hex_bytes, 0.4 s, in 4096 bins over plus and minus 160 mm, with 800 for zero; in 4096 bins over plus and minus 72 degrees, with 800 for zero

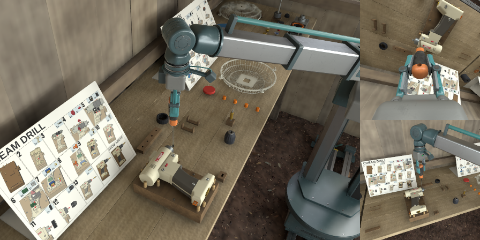R 17 640 759, 0 100 0, -7 0 -100, 32. Base. Camera 920, 3 67 74, 100 -5 0

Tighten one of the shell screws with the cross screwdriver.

7FF85485B7FD80178CC41800800800
